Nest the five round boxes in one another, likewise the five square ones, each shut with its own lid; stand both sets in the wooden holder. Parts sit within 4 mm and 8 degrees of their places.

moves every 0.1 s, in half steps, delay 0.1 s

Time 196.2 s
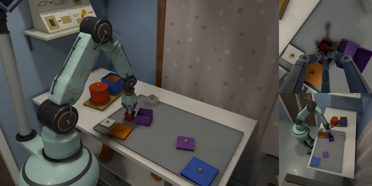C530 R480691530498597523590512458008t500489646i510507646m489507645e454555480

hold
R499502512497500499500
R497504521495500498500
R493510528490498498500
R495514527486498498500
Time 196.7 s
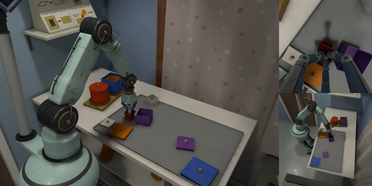C530 R480691533498598520590510458008t500489646i510507646m489507645e454556481

R498518519488498499500
R500522509i489495494m510494494
R499522503
R500520500
R500520500
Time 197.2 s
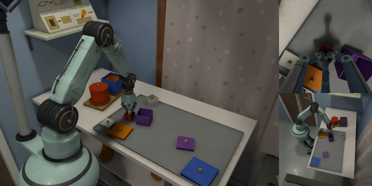C530 R479697537499599514591507458008t500489646i510507646m489507645e454561487

R500520500
R500520500t499509496i488494493m512494493
R500518500t499510495i486493492m513493492
R500514500t499511494i485492491m514492491
hold
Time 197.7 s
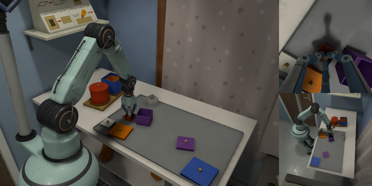C530 R479700537499599514591507458008t500489646i510507646m489506644e455563489

Rt500512494i485491491m513492493
hold
R500510500
R500500500
R501486502
R509468514
R517456527499502498500t500508496i490494494m509495495
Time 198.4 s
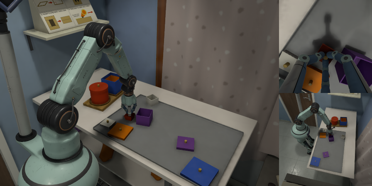C530 R479698537498599514591507458008t500489646i510506646m489506645e455563489

R532456549499508498500
R544458570498516501500
R552462579498524501500
R555470576500530500500
R557476570500534500500t500509495i489493493m510494494
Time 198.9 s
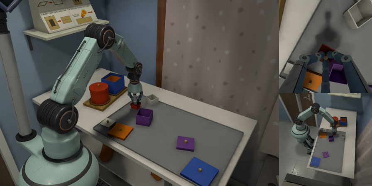C530 R490687554500599512584506446008t500489646i510506646m489507645e455564490

R558482568500534500500
R563488570499532498500t500509496i490494494m509495495
R569492572499530498500i489494494m510494495
R568496570500522500500t500511495i487493493m511493494
R563500563502512499500t500512493i486492491m513492492
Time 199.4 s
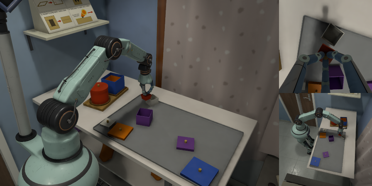C530 R508683573503599510564506423008t500489646i510506646m489507645e462580499

R544500548i485491490m514492491
R525500530
R511498515t500510495i487492492m512493493
Rt500508496i490494494m509495495
hold
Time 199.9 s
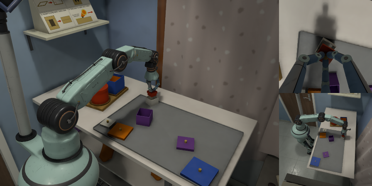C530 R516683582504599510561506421008t500489646i510506646m489506645e467598505

hold
R500510500
R501518502500502500500
R501528502
R501534502
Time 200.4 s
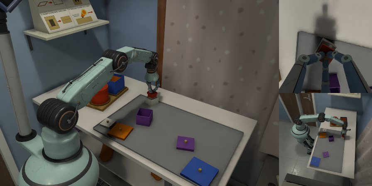C530 R516686582504599511561506421008t500489646i510506646m489507645e467599505

R500546500
R500552500
R500540500502500499500
R500526500
hold
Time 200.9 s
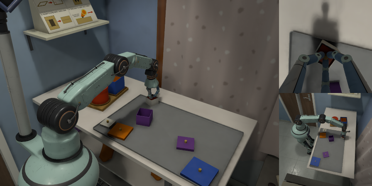C530 R516697582504599511561506421008t500489646i510506646m489507645e468605507

R500504500
hold
hold
hold
R499500498
R499502498
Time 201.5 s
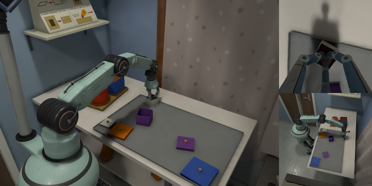C530 R516698582505599511561506421008t500489646i510506646m489507645e468606507

R500504500i489495495m510494495
hold
hold
Ri490495494
Rt500504498i495497497m505497497
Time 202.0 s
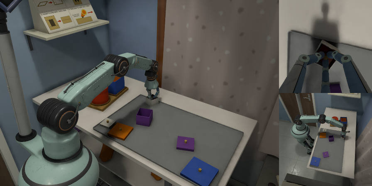C530 R516698582505599511561506421008t500489646i510507646m489507645e468606507

Rt500499500i501500500m499500500
Rt500498500i501501500m498501500
Ri501501500
R500498500
R500494500
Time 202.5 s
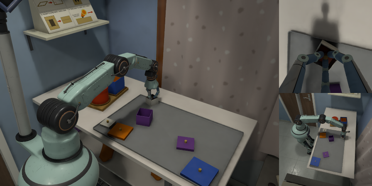C530 R516698582505599511561506421013t500486646i512508647m487507645e468606507

R500488500
R500486500t500499500i501500500m499501500
R500490500t500497500i502501500m500500501
R500494500t500497500i503501500m499501501
Rt500497500
